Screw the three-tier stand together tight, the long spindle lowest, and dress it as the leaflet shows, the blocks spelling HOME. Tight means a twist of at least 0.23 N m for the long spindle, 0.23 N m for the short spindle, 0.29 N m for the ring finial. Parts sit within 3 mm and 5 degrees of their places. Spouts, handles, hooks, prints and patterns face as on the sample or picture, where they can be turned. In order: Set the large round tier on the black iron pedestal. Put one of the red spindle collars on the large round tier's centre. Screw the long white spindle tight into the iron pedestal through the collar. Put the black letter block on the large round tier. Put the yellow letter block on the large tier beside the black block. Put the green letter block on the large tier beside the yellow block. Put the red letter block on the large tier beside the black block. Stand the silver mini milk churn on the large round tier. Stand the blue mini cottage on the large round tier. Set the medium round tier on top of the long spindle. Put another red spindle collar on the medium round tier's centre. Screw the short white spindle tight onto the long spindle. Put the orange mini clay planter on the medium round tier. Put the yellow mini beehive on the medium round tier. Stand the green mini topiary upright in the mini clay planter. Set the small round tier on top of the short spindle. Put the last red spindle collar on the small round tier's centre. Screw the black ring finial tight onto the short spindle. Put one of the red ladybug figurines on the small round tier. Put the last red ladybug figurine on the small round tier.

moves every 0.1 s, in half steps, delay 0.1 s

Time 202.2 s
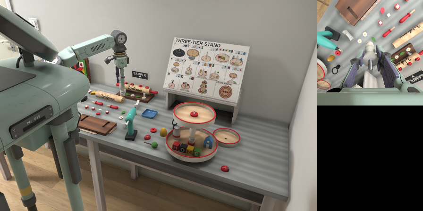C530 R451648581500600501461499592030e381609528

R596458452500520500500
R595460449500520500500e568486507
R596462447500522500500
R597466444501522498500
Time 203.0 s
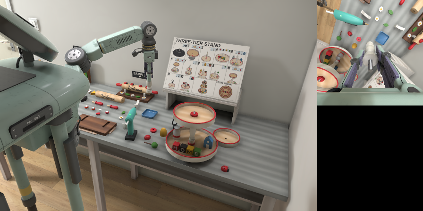C530 R491632559500600500491500600030e411602529

R588478429501522498500
R588480423501522498500
R583482421501520498500
R580484415500522500500
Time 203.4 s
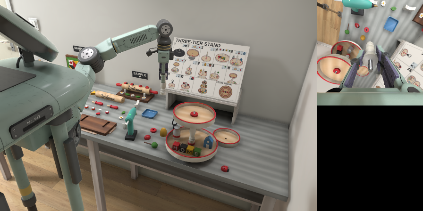C530 R509628545500600500506500600030e427599525

R574486415500522500500e570500476
R571488412500522500500
R566490408500520500500
R565492405501520498500
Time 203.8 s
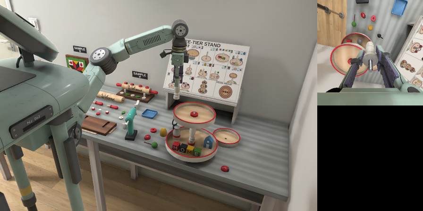C530 R525625527500600500522500598030e442599520

R565494405501522498500
R556498417500520500500
R547500428500516500500
R532504452501512498500
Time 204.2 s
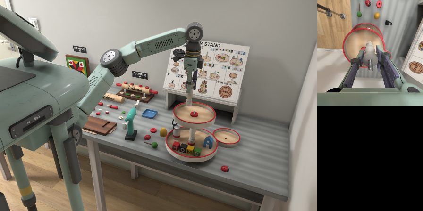C530 R538624508500600501536499593030e455598511

R520508471499508497500
R509508488498504499500
hold
hold
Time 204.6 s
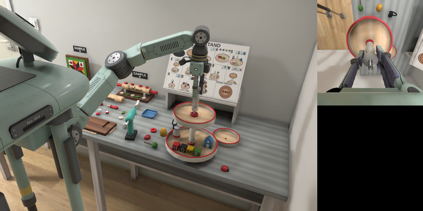C530 R543625500501600501542499591030e459599508

hold
hold
R499504502
R499508502499500502500
hold
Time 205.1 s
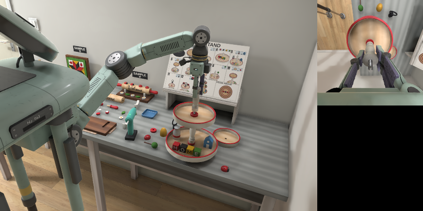C530 R543626501501600500542499591030e459599509

R500502500
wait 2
R500500500
R498502499
R498504499
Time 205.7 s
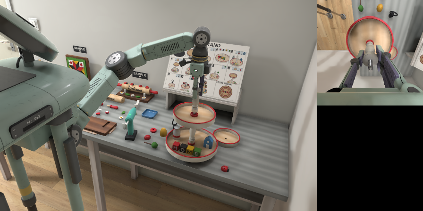C530 R543627501500600500542500591030e459599509

R500506500
R501506498
R501508498
R500508500
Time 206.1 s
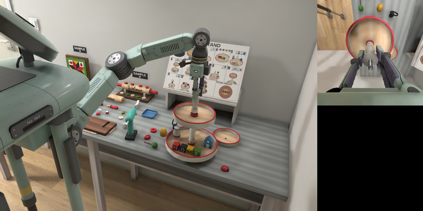C530 R542628501500600500542500591030e459600509

R500510500
hold
R502500501500500500500
hold
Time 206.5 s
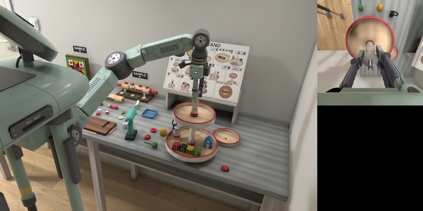C530 R542628500500600501542499591030e458600510

hold
hold
hold
R500500500500506500500
R500500500500514500500
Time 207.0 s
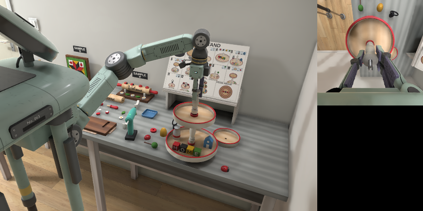C530 R542628500500600500542500591030e459600510

R500498500500534500500
R500498500500554500500
R500500500500578500500
R500500500499598502500
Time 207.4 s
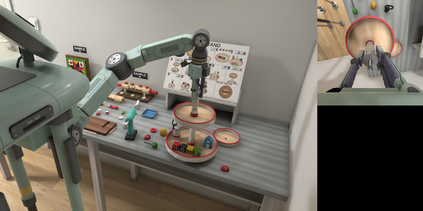C530 R542628500500600500566500575030e459600510

R500500500499608502500
R500500500499610502500
R501500498499610502500
R498500499499610502500
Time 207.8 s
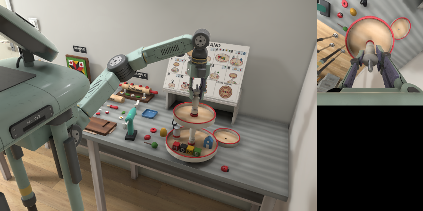C530 R543628501500600500600500510030e460603511

R498500499499612502500
R498500499499610502500
R498500499499610502500
R498500499501608503500
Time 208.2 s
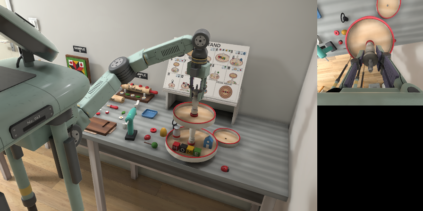C530 R543628501500600500577499437030e461606512

R500500500501610503500
R500500500501610503500
R498500499502608501500e501498498
R498500499502610501500
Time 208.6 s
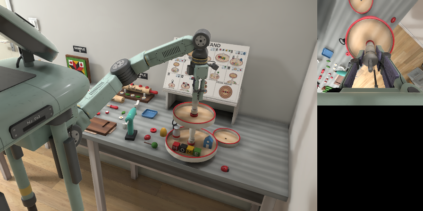C530 R543629500500600499511499401030e463608512

R500500500502610501500e499494497
R500500500502612501500
R500500500502608501500e498498499
R500500500502608501500
